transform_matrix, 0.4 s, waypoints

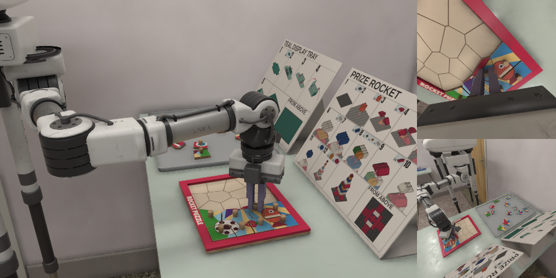R 709 -276 32, 1 0 -100, 85 -53 1, 11. Base. Camera 472 -994 526, 17 90 -41, 98 -19 -2
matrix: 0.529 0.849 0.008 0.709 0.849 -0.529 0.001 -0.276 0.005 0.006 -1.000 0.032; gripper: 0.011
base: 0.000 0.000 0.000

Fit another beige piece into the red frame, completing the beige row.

matrix: 0.533 0.846 -0.001 0.710 0.846 -0.533 0.004 -0.276 0.003 -0.003 -1.000 0.031; gripper: 0.024
